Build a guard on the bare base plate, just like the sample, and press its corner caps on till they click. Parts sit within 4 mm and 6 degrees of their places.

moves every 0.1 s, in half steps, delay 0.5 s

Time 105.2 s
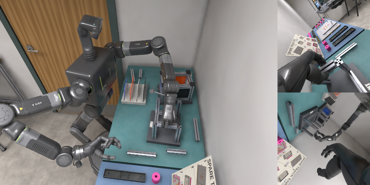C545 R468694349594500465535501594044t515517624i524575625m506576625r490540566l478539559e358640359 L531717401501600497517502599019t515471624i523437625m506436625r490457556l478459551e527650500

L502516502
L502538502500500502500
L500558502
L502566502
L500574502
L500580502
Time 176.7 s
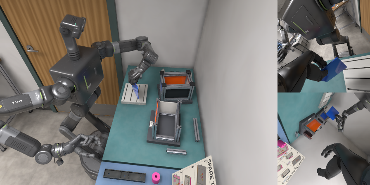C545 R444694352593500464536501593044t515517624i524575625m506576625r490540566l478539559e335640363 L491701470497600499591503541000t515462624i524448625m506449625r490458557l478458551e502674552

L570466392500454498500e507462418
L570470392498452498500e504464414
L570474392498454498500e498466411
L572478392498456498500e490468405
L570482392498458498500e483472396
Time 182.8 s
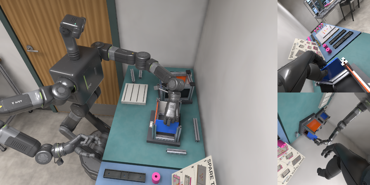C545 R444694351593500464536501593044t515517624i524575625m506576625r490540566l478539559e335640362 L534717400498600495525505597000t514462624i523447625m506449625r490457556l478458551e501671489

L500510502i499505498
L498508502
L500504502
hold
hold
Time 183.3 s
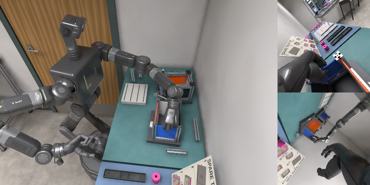C545 R444694351593500464536501593044t515517624i524575625m506576625r490540566l478539559e335640362 L534725400498600495525506597000t514462624i523447625m506449625r490457556l478458551e501676489

L498498502t499488496i499504499m500507497
L498496502t500496499i500501500m500502499
L500494504t500501500i500499500m500499500
L500488504t500501500
L500466502t500502500i500498500m500498500
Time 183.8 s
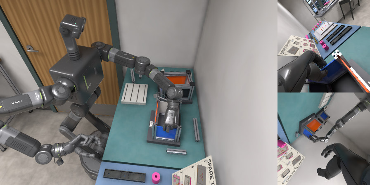C545 R444694351593500464536501593044t515517624i524575625m506576625r490540566l478539559e335640362 L534726400498600495525506597000t514462624i523447625m506449625r490457556l478458551e501677489

L499438506500496500500t500502500i500497500m500498500
L501412532502486500500t500505500i500494500m500493500r500501501l500501501e524448552
L500400564504474500500t500507500i500491500m500489500r500501502e534434595
L502400595506464499500t501505500i500492500m500490500r500502506l500502505
L499410604506462501500r500501504
L497424600506464501500
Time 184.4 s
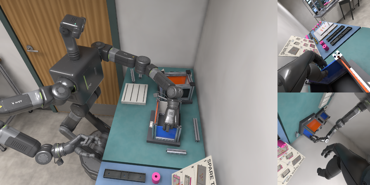C545 R444694351593500464536501593044t515517624i524575625m506576625r490540566l478539559e335640362 L534722400498600495525506597004t514465624i524445625m506447625r490457556l478458551e501674490

L497442582504472502500r500502503l501501503
L498466548504484502500r500502503
Lm501500500r500501503l501501502
Lr500500502l500500502
hold
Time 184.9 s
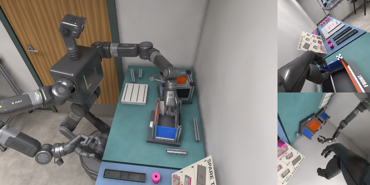C545 R444694352593500464536502593044t515517624i524575625m506576625r490540566l478539559e335640362 L534697421500600499496501600021t515471624i524435625m506435625r490459561l478461556e508657518

Lr500499501
Lr500499501l500499501
hold
L502500504
hold
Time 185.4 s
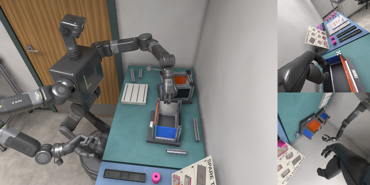C545 R444694351593500464536501593044t515517624i524575625m506576625r490540566l478539559e335640362 L533693427500600500489499599021t515472624i524435625m507435625r490461564l479462559e507655524

hold
L502498500
hold
hold
B504501500
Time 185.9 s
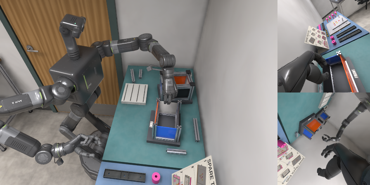C545 R444694351593500464536501593044t515517624i524575625m506576625r490540566l478539559e335640362 L534693428499600500489499599021t515472624i524435625m507435625r490460566l478461560e507655524

B516503500
L504500502 B531505499
B542507499
B546508500
L508502501500500500500 B543508500
L498496504 B531505500
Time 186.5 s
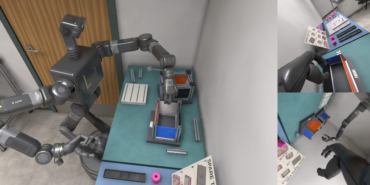C545 R445694351593500464536501593044t515517624i524575625m506576625r490540566l478539559e337640362 L535692427500600500489500599021t515472624i524435625m507435625r490460566l478461560e510655523

hold
hold
hold
hold
hold
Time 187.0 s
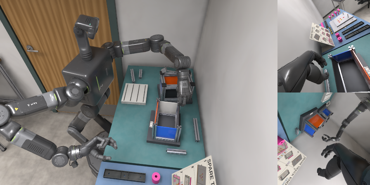C545 R468694348593501464536501593044t515517624i524575625m506576625r490540566l478539559e358640359 L558694423499600501489499599021t515472624i524435625m507435625r490460566l478461560e531655520

hold
hold
hold
hold
hold
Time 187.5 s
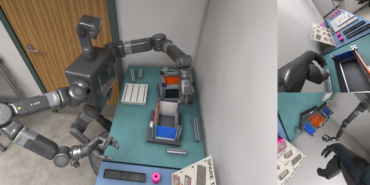C545 R466694348593500464536501593044t515517624i524575625m506576625r490540566l478539559e358640359 L556693424500600500489500599021t515472624i524435625m507435625r490460566l478461560e531655520

hold
L520522502500480500500t500504500i500496500m500496500
L538548499500460500500
L550568498500444500500
L553572497500438500500
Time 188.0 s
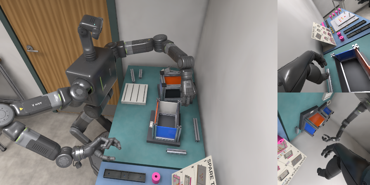C545 R467694348593500464536501593044t515517624i524575625m506576625r490540566l478539559e358640359 L557693423500600500489500599021t515472624i524435625m507435625r490460566l478461560e531655520

L554574497500432500500e500504474
L552572499498432498500e501506468
L550570498498432498500e500508458
L550572498500432498500
L551578496500432498500
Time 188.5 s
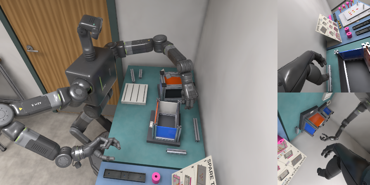C545 R467694348593500464536501593044t515517624i524575625m506576625r490540566l478539559e358640359 L565703423500600501461499592029t515475624i524431625m507431625r490460566l478461560e531657519

L551582496500432498500
L550588498500438498500
L548588498500446498500
L534580499500462500500
L518564502500480500500e482538456
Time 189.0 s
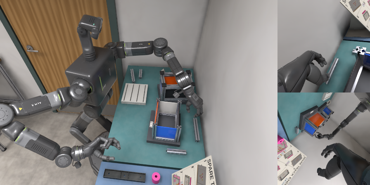C545 R467694348593500464536501593044t515517624i524575625m506576625r490540566l478539559e358640359 L577722422499600500416499554029t515475624i524431625m507431625r490460566l478461560e531661507

L512538505500492498500m500497500e490520477
Lm500495500
hold
Lm499493501
Lm499492501
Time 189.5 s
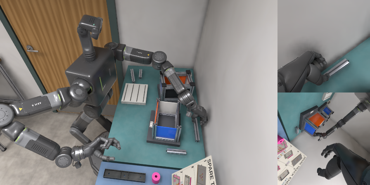C545 R467694348593500464536501593044t515517624i524575625m506576625r490540566l478539559e358640359 L587743420499600500401499513028t515475624i524431625m507434625r490460566l478461560e527674491

L510512505m499491501
L511530507m500491501
L513542507m500491501
L513540507m501490501
L513532507
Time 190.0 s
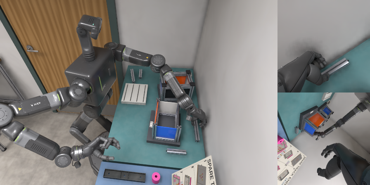C545 R467694348593500464536501593044t515517624i524575625m506576625r490540566l478539559e358640359 L588746420501600499401501511028t515475624i524431625m506434624r490460566l478461560e526675490

L513526507502500504500m501489501
L513524507m500488502
L513520507
L513524509m501487502
L513518507
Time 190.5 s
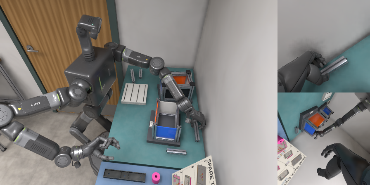C545 R467694348593500464536501593044t515517624i524575625m506576625r490540566l478539559e358640358 L588754420502600499401502511028t515475624i524431625m506434625r490460566l478461560e525680488

L513510509
L513506509m501488500
hold
hold
hold
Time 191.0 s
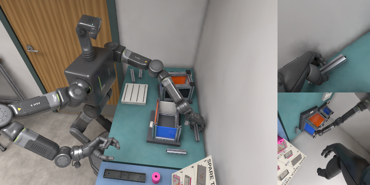C545 R467694348593500464536501593044t515517624i524575625m506576625r490540566l478539559e358640358 L587758420502600499401503511029t515475624i524431625m506432626r490460566l478461560e523683486

Lt500495500i500504500m500502501
Lm500504500
Li500504500m500505500
Lt500501500i500504500m500499500
Li500504500
Li500504500
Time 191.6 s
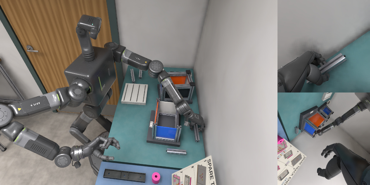C545 R467694348593500464536501593044t515517624i524575625m506576625r490540566l478539559e358640358 L587758420503600499401503511028t515475624i524432625m506432625r490460566l478461560e523684486

Lt500497499i500499500m500501500
Lt501489498i499502499m500503499r500500499l500500499
Lt501482496i499506498m499507498r500500497l501500497
Lt502477493i499509497m499508496
Lt502479494r500500497l501499497
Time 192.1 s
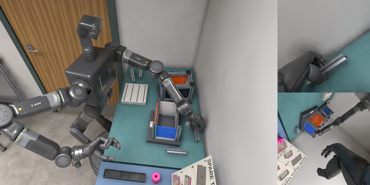C545 R467694348593500464536501593044t515517624i524575625m506576625r490540566l478539559e358640359 L588759420502600500401502511023t515475625i524438625m506438625r490460566l478461560e523684486

Lt502478494i499509498m500510496r500500497l501500497
Lt501479494
Lr500500497l500500498
hold
L504496504i498509497r499499497l500500498
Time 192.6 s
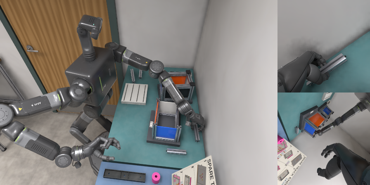C545 R467694348593500464536501593044t515517624i524575625m506576625r490540566l478539559e358640359 L589759420501600500401501511019t515473624i524438625m506439625r490460562l479460556e523684486

L504476504
L502450504l500499498
L492420505e522442528
L477402506r500499499e523426536
L463386507e520418542
L455380506500502502500m499510495r500499499l500499499e514420543
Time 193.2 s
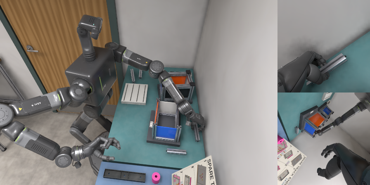C545 R467694348593500464536501593044t515517624i524575625m506576625r490540566l478539559e358640359 L589758421500600500401500511019t515473625i523438625m507439626r490459558l479460553e524683487

L451376506500504502500e511420537
L447382505502504502500e501422532
L437384505502504502500
L427392506502504502500
L417404505500506500500
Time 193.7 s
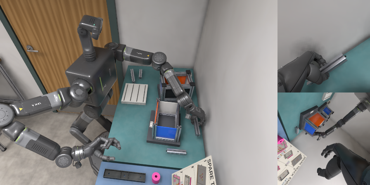C545 R467694348593500464536501593044t515517624i524575625m506576625r490540566l478539559e358640359 L583734421501600499401501511019t515473624i523438625m507439626r490458557l478459552e529666496

L415428505
L434480502500504502500e497478506
L462528501e502504498
L486552501502502502500e505518494
L498546502e503518494
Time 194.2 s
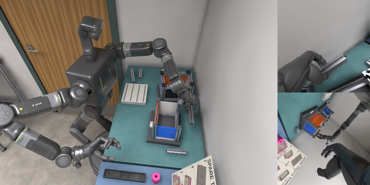C545 R467694348593500464536501593044t515517624i524575625m506576625r490540566l478539559e358640359 L566708422501600500401501515019t515473624i523438625m507439625r490458556l478458551e528649504

L500524502e502514496
Le500504496
hold
hold
hold
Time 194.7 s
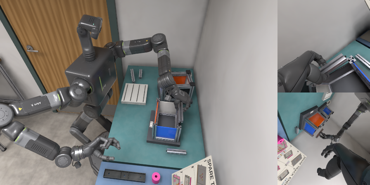C545 R467694348593500464536501593044t515517624i524575625m506576625r490540566l478539559e358640359 L557711422500600500401500516019t515473624i523438625m507439625r490458556l478458551e529648505

L502506502500504500500
L502512502498506500500
L500512504
hold
hold
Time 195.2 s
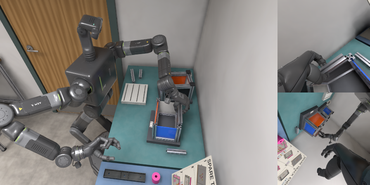C545 R467694348593500464536501593044t515517624i524575625m506576625r490540566l478539559e358640359 L556713422500600500401500517019t515473624i523438625m507439625r490458556l478458551e529649505

hold
hold
hold
L502498500
hold
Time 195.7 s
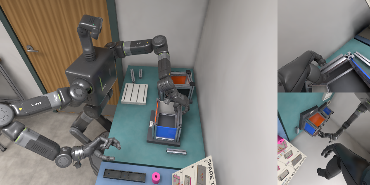C545 R467694348593500464536501593044t515517624i524575625m506576625r490540566l478539559e358640359 L556715422500600500402500519019t515473624i523438625m507439625r490458556l478458551e529650506

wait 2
L500500502498500500500
L498504502
L498506502498500500500
L500508502
L502508502
L502508502
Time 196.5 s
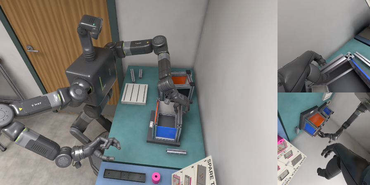C545 R467694348593500464536501593044t515517624i524575625m506576625r490540566l478539559e358640359 L557715422500600499402501519019t515473624i523438625m507439625r490458556l478458551e529650505

hold
L500500502
hold
hold
L500502502
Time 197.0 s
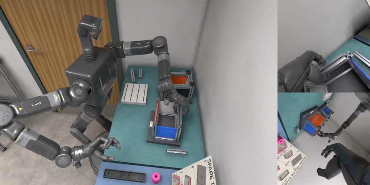C545 R467694348593500464536501593044t515517624i524575625m506576625r490540566l478539559e358640359 L556718422500600499402501519019t515473624i523438625m507439625r490458556l478458551e529652505

L500506502502500500500
L502510502
L502510502
L500508502
L500506502
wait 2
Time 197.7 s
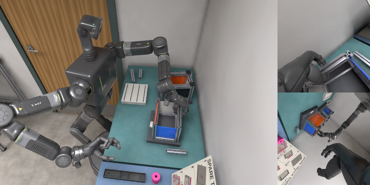C545 R467694348593500464536501593044t515517624i524575625m506576625r490540566l478539559e358640359 L556719422501600499402501519019t515473624i523438625m507439625r490458556l478458551e529653505

L500500502t501484496i500507498m499508497r500499500
R502498502 L500498502t500495499i500502499m500503499
L500496502t500501500i500499500m500499500r500501500
L502490502t500501500i499499500m500499500r500501500
L502466502t500501500i499498500m500498500
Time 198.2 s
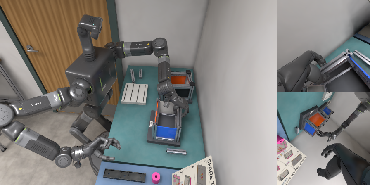C545 R467694348593500464536501593044t515517624i524575625m506576625r490540566l478539559e358640359 L556721422501600499402501519019t515473625i524439625m507439625r490458556l478458551e530654505

L503438506t500502500i500498500m500498500
L509416529t500505500i500493500m500493500r500500501l500501501e493450530
L519406560t500509500i500488500m500488500r500501504
L530406587t500506500i500490500l501502505
L537414604r500501507l501501503
L540426612i501498500l501502504e485470599
L538432612r500500504l501501503
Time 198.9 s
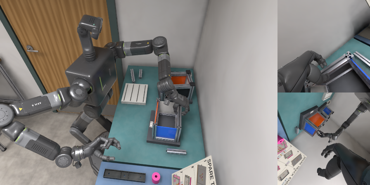C545 R467694348593500464536501593044t515517624i524575625m506576625r490540566l478539559e358640359 L556713422501600499402501519025t515476625i523435625m507436626r490458556l478458551e529648508

L535444599r500500502
L529456583r500500502l500500502
L518476550
Ll500500501
Ll500500501
